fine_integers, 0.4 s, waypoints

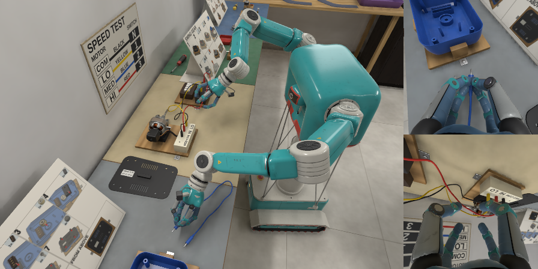R 560 38 144, 71 11 -69, 32 83 46, 46, tips 0 -30 123, 30 0 123, 0 29 123, -30 0 123. L 617 566 68, 42 60 -68, 86 -2 51, 4, tips 0 5 122, 5 0 122, 0 -12 121, -12 0 121. Base. Camera 529 920 823, 2 -70 -71, -100 -3 -1
55960,3807,14379,6330,22908,4092,4614,0,-3009,12331,2976,0,12315,0,2945,12313,-3014,0,12315,61699,56614,6775,-18214,-21535,-12158,421,0,538,12194,465,0,12209,0,-1223,12103,-1227,0,12107,0,0,0

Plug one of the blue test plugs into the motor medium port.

55998,3845,14365,6328,22910,4092,4626,0,-2999,12349,3011,0,12324,0,2993,12338,-3049,0,12323,62020,51409,10919,-15613,-27225,-11447,0,0,-886,11201,-1672,0,10572,0,727,10919,739,0,10846,5,-1,1
